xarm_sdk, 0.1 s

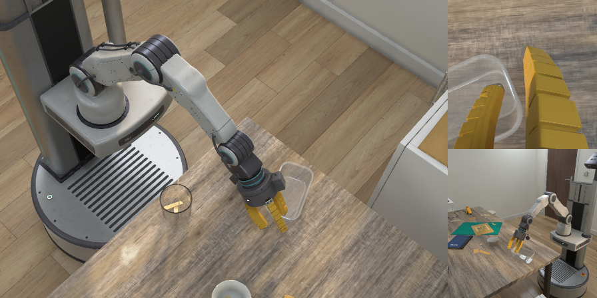R 682 32 41, 58 3 -81, 17 -98 9, 47. Camera 963 -541 1352, -34 41 -85, 74 67 4
arm.set_servo_cartesian([682.0, 32.3, 41.2, 173.9, -35.4, 13.3])
arm.set_gripper_position(399)

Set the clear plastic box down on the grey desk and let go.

arm.set_servo_cartesian([673.3, 19.6, 57.7, 173.3, -35.2, 13.4])
arm.set_gripper_position(391)
